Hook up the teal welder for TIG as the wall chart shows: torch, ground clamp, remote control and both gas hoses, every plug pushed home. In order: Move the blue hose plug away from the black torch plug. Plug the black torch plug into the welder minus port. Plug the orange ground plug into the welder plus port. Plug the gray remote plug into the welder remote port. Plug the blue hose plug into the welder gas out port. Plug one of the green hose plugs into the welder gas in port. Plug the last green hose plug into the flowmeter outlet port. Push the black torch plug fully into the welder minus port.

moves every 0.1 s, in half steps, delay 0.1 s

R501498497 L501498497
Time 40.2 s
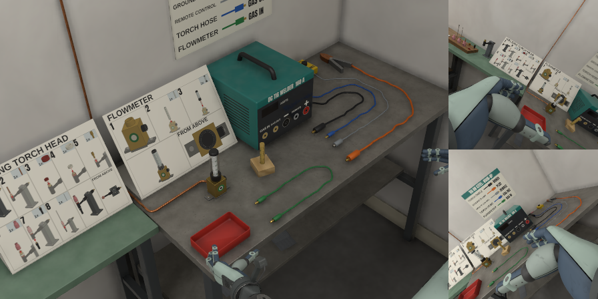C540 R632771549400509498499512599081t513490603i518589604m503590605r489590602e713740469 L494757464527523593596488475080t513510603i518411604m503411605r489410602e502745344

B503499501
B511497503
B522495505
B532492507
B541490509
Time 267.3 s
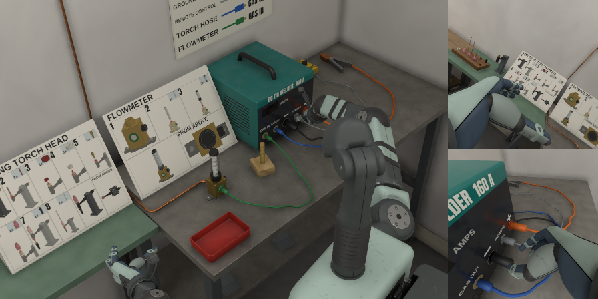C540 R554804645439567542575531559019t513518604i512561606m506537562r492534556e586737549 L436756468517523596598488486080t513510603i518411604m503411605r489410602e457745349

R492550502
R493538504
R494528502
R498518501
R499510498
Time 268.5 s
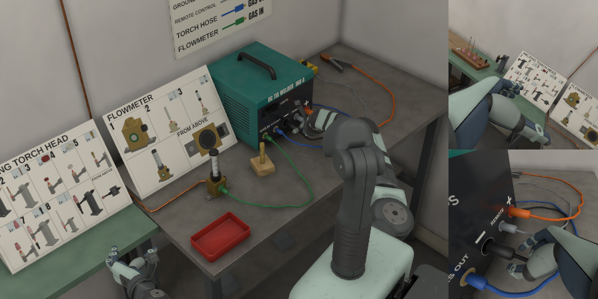C540 R553816646439567542575531559019t513518604i512561606m506537562r492534556e582745551 L436757468517523596598488486080t513510603i518411604m503411605r489410602e457745349

Rt500504500i500495500
R501496497t500505500i500493500
Rt500505500i500493500
Rt500504500i501493500
Rt500504500i501493500
Rt500504500i501493500
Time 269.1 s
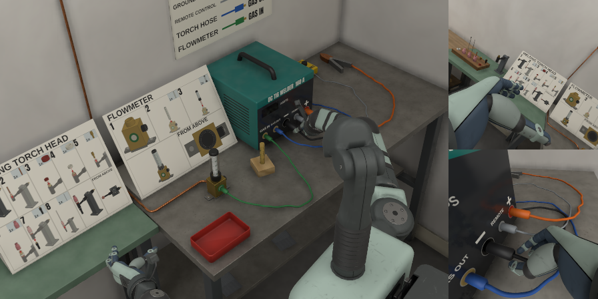C540 R553815646439567542575531559009t513523604i513552606m506537562r492534556e582745551 L436757468517523596598488486080t513510603i518411604m503411605r489410602e457745349

Rt500504500i501493499
Rt500504500i501493499
Rt500504500i501494499
Rt500505500i501494499
R499496498t500506500i501493498
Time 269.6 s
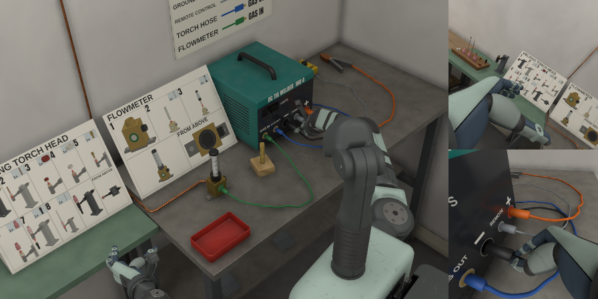C540 R553815646439567542575531559002t513527605i514545606m506537562r492534556e582745551 L436757468517523596598488486080t513510603i518411604m503411605r489410602e457745349

Rt500508499i500498499
Rt500506498i501494498
Rt501512496i502488496m500500499r500500498
Rt501517494i503483493m500500497
Rt501519493i503482492r500500497
Rm500500497
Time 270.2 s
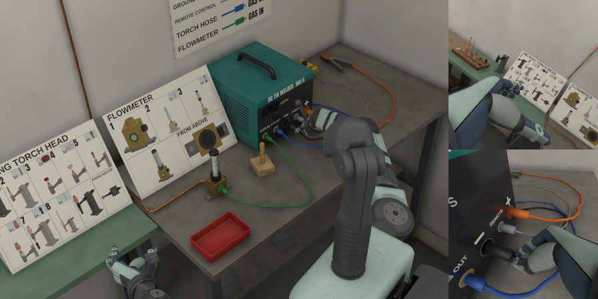C540 R553815646439567542575531559000t513528605i514544606m506537560r492534554e582745551 L436757468517523596598488486080t513510603i518411604m503411605r489410602e457745349

Rm500500497r500500498
Rt501520493i503480491r500500498
R498496501i503479491m500500497r500500498
R497496503t501521492r500500498
R495496504m500500498r500500498
R493496504501500502500m500500498r500500498
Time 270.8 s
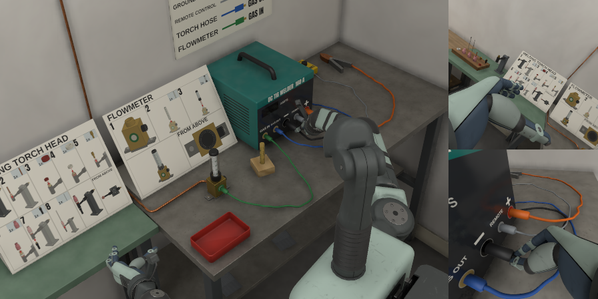C540 R553815646440568542575530559000t513528605i514544606m506537555r492534550e581745551 L436756468517523596598488486080t513510603i518411604m503411605r489410602e457745349

R491496505501502502500r500501498
R489496506501504502500m500501498
R489496506
R487496506501498502500r499501499
R487496506503500501500
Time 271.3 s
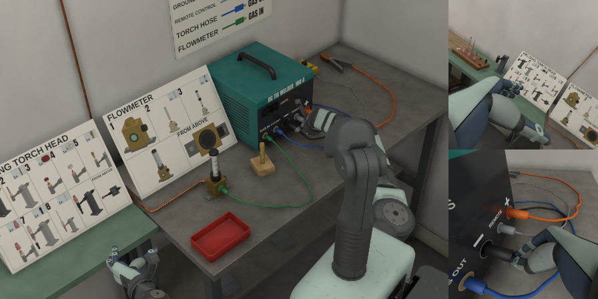C540 R553815647440568543576531557000t513528605i514544606m506538553r492535548e580746551 L437756468517523596598488486080t513510603i518411604m503411605r489410602e457745349

R487496506503502501500
R485496507
hold
hold
hold
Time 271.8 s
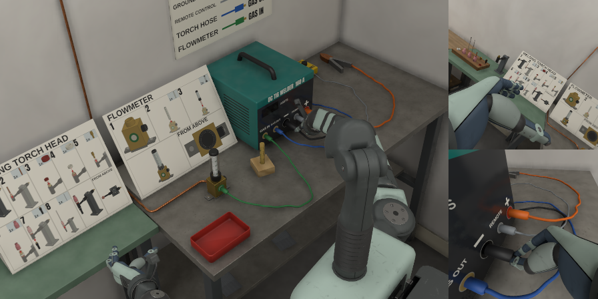C540 R553815647441568544577531556000t513529605i514544606m506538552r491536547e579747551 L437756468517523596598488486080t513510603i518411604m503411605r489410602e457745349

R487494506
R485494507
R485494505
R483494505
R483494507501502502500
R484494509
hold
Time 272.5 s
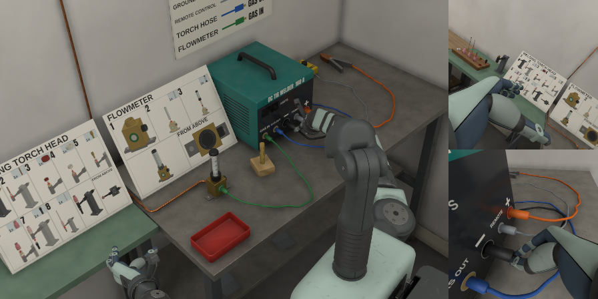C540 R553815647442568544578531555000t513529605i514544606m506538552r491536547e578747551 L437756468517523596598488486080t513510603i518411604m503411605r489410602e457745349

R484496509
hold
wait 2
R483498512
hold
R482498510503500501500t502521492
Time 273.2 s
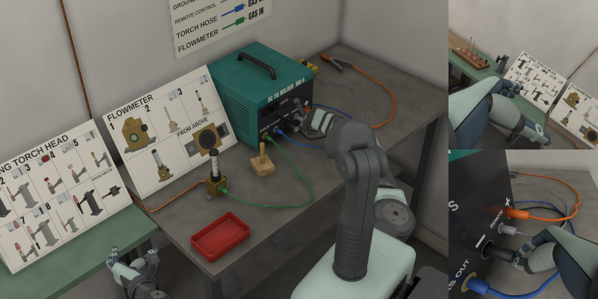C540 R553815647442568544578531555000t512529605i514544606m506538552r491536547e578747551 L437756467517523596598488486080t513510603i518411604m503411605r489410602e457745349

hold
hold
hold
R486498509
R490498507503496501500
R493500504503494501500
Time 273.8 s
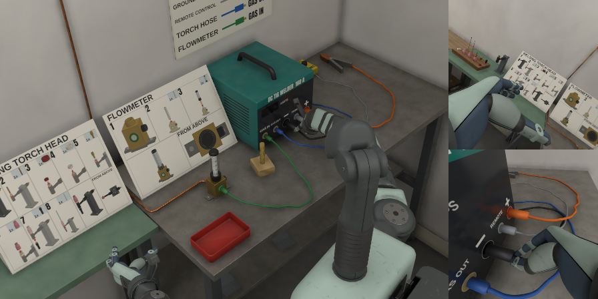C540 R553815647441568544577531555000t512529605i514544606m506538552r491536547e578747551 L437756467517523596598488486080t513510603i518411604m503411605r489410602e457745349

R497498503
R499498503501496502500
R500498500
hold
hold
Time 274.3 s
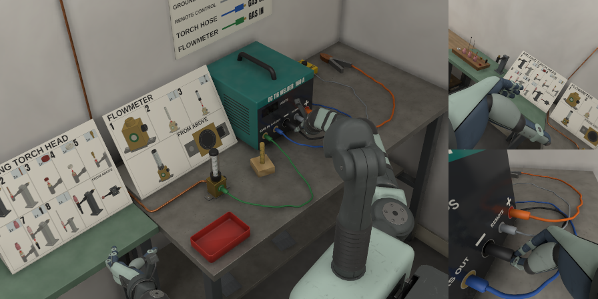C540 R553815647440568542576531558000t513529605i514544606m506538552r491536547e580745551 L436757468516523596598488486080t513510603i518411604m503411605r489410602e457745349

hold
Rt501513495i502488495m500499502r501500501
R500498500t500499498i499504499m500499505r501498505
Rt500490499i498515499m500498507r500499506
Rt500487500i498516499m500500505
Rt500487500i498514499m500500503r500499504
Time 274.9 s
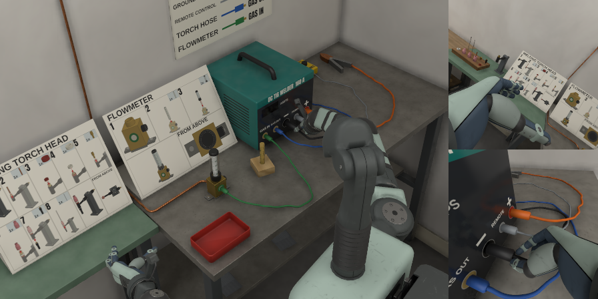C540 R553815647440567542575531558012t513522604i513556605m506536559r491535553e581745551 L436757468516524596598488486080t513510603i518411604m503411605r489410602e457745349

Rt500495500i499505500m500500502
Rm499500503
hold
Rt500501500
R503498497
hold
